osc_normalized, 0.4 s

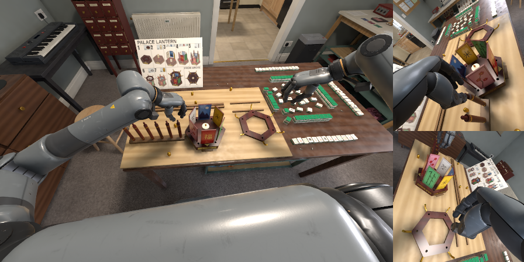R 452 -442 267, 1 0 -100, 57 82 1, 11, tips 17 33 123, 25 60 125, 6 60 124, -13 40 67. L 477 21 210, 1 -1 -100, -48 88 -1, 19, tips 17 -29 124, 25 -65 125, 6 -65 125, -13 -40 67. Base. Head -8 58. Camera 118 -10 647, 53 -8 -84, -14 -99 0

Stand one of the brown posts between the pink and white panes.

[0.000, 0.000, 0.000, 0.000, 0.000, 0.000, 0.78, 0.000, 0.000, 0.000, 0.000, 0.000, 0.000, 0.000, 0.000, 0.000, 0.000, 0.000, 0.000, 0.004, 0.008, -0.023, 0.004, 0.001, 0.013, 0.60, 0.000, 0.000, 0.000, 0.000, 0.000, 0.000, 0.000, 0.000, 0.000, 0.000, 0.000, 0.000, 0.000, 0.000, 0.000, 0.000, 0.000]
